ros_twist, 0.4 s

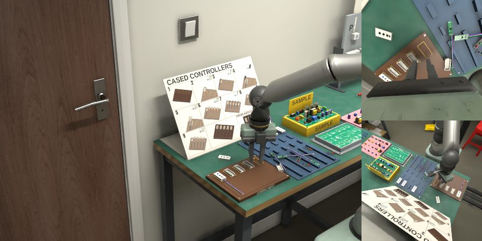R 405 187 44, 1 1 -100, -52 -85 -2, 24. Camera -548 1130 857, 74 -50 -45, -56 -83 -2

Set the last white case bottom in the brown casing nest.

twist: {linear: {x: -0.037, y: -0.035, z: 0.008}, angular: {x: 0.01, y: 0.01, z: 2.01}}
gripper: {position: 0.024}
